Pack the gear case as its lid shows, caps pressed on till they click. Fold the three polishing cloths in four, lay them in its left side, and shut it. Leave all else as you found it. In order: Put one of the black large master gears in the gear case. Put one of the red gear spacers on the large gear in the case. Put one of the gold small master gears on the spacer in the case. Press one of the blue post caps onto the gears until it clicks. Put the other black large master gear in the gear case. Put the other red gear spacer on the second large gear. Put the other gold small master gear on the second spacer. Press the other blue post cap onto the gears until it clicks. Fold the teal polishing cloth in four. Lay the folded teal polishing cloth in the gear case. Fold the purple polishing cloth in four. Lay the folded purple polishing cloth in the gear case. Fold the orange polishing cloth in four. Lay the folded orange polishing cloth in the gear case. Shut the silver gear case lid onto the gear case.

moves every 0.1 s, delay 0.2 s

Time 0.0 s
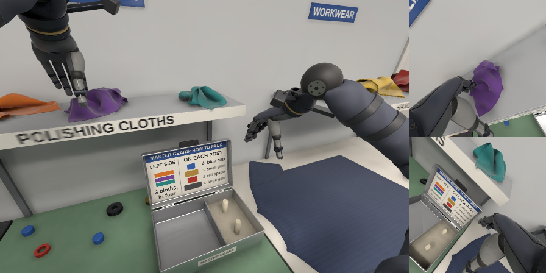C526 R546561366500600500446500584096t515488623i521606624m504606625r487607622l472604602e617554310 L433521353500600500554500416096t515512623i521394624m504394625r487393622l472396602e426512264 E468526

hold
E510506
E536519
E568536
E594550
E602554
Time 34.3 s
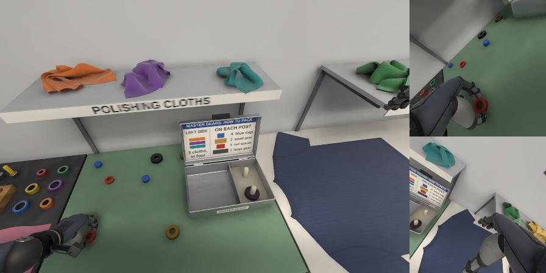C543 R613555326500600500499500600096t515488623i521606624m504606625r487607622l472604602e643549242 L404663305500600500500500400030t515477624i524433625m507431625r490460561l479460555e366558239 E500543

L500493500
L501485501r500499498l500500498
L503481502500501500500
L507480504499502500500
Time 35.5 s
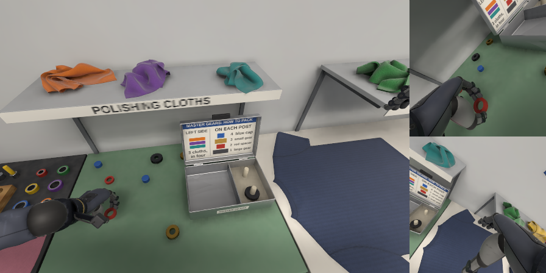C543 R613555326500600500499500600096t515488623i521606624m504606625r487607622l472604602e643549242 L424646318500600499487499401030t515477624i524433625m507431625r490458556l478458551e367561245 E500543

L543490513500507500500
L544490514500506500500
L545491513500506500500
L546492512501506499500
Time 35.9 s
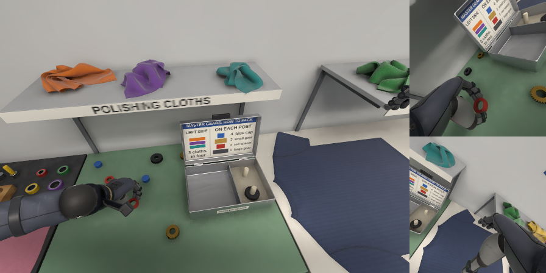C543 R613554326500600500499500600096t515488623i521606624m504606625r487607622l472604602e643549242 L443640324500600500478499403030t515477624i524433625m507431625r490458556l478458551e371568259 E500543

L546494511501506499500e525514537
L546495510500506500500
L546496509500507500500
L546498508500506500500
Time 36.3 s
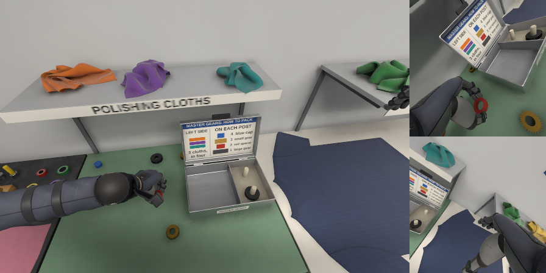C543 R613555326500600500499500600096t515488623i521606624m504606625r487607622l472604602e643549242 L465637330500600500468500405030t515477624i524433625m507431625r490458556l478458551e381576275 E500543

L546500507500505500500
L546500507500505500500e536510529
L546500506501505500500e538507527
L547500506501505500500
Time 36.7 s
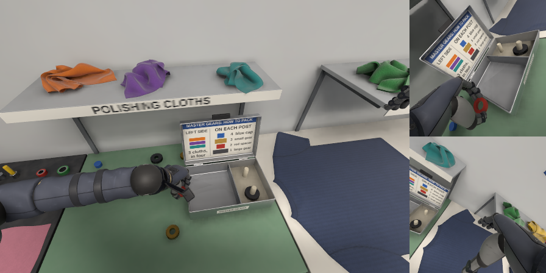C543 R613555326500600500499500600096t515488623i521606624m504606625r487607622l472604602e643549242 L486636334500600499459499409030t515477624i524433625m507431625r490458556l478458551e395582290 E500543

L547501505500504499500
L547501505500504499500
L547501505500505500500e542504517
L546501505501505500500e542501515
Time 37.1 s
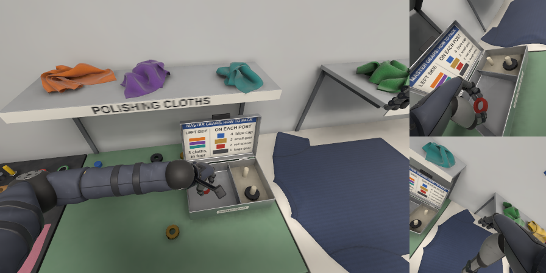C543 R613555326500600500499500600096t515488623i521606624m504606625r487607622l472604602e643550242 L504637336500600499454500411030t515477624i524433625m507431625r490458556l478458551e412586301 E500543

L543501505501504500500e539501511
L540501505500504499500e537501508
L537502504500504499500
L533502504501503500500
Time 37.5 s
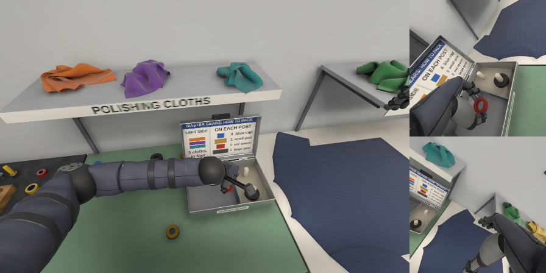C543 R613555326500600500499500600096t515488623i521606624m504606625r487607622l472604602e643549242 L526637339500600499447499415030t515477624i524433625m507431625r490458556l478458551e430587307 E500543

L529502504501503500500
L525502504
L522503503500501499500
L519505502500501499500
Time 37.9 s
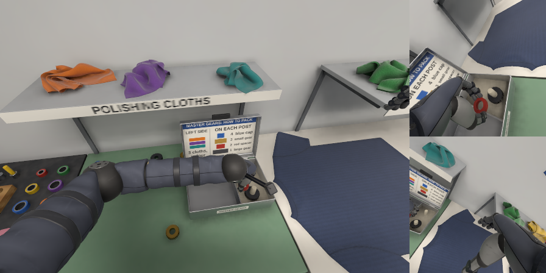C543 R613555326500600500499500600096t515488623i521606624m504606625r487607622l472604602e643549242 L539638341499600500443499418030t515477624i524433625m507431625r490458556l478458551e445587309 E500543

L515506502
L512507502
L510506502e511499500
L507505501
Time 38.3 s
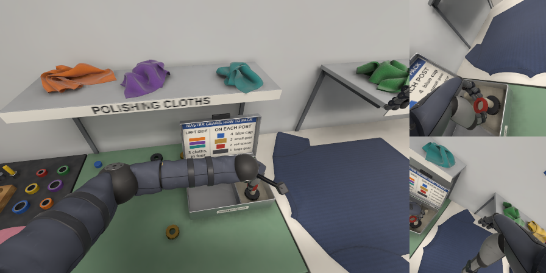C543 R613555326500600500499500600096t515488623i521606624m504606625r487607622l472604602e643549242 L548640342500600499442500418030t515477624i524433625m507431625r490458556l478458551e453588309 E500543

hold
L500501500
hold
hold
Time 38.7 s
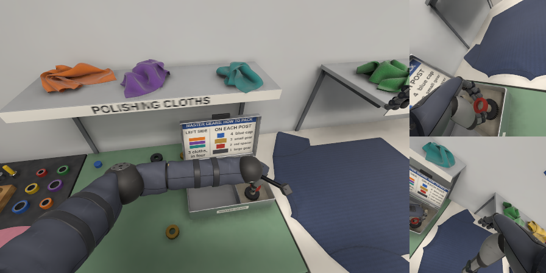C543 R613554326500600500499500600096t515488623i521606624m504606625r487607622l472604602e643549241 L551642343500600500442500418030t515477624i524433625m507431625r490458556l478458551e457588309 E500543

L500501500
L500503501
L500504501
L500504501
L500504500
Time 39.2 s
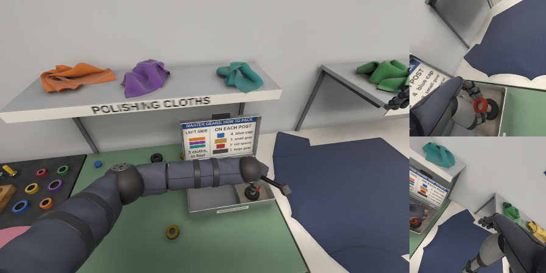C543 R613554326500600500499500600096t515488623i521606624m504606625r487607622l472604602e643549241 L551643343500600500442500418030t515477624i524433625m507431625r490458556l478458551e457588309 E500543

L500504500
L500504500
L500504500
hold
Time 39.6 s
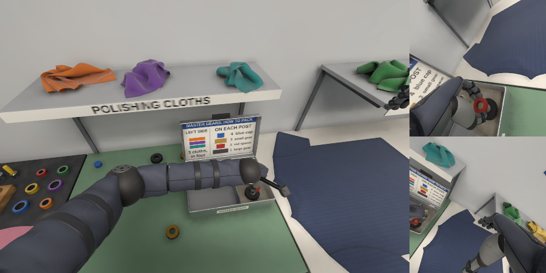C543 R613554326500600500499500600096t515488623i521606624m504606625r487607622l472604602e643549241 L551645343500600500442500418030t515477624i524433625m507431625r490458556l478458551e457589308 E500543

hold
hold
L499504499
L499507499
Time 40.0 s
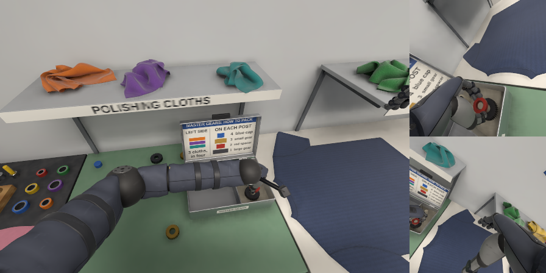C543 R613554326500600500499500600096t515488623i521606624m504606625r487607622l472604602e643549241 L551646344500600500442500418030t515477624i524433625m507431625r490458556l478458551e457590308 E500543

L499510499
L500511498
L500509498
L500508498
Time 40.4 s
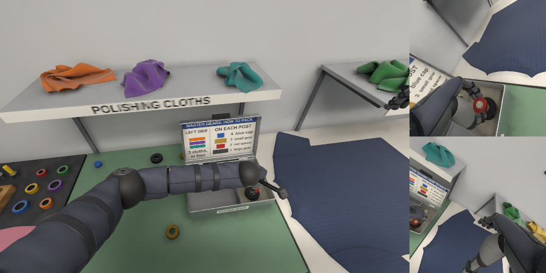C543 R613554326500600500499500600096t515488623i521606624m504606625r487607622l472604602e643549241 L551649344500600500442500418030t514477624i524433625m507430625r490458556l478458551e457591307 E500543

L501507498
L501506498
L500504498
hold
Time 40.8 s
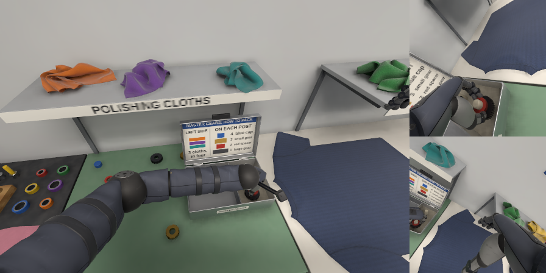C543 R613554326500600500499500600096t515488623i521606624m504606625r487607622l472604602e643549241 L551652344500600500442500418030t514477624i524433625m507430625r490458556l478458551e458593306 E500543

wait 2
Lt501493499i500504499m500504499
Lt500501500i500501500m500501500
Lt500502500i500498500m500499500
Lt500503500i500497500m500497500
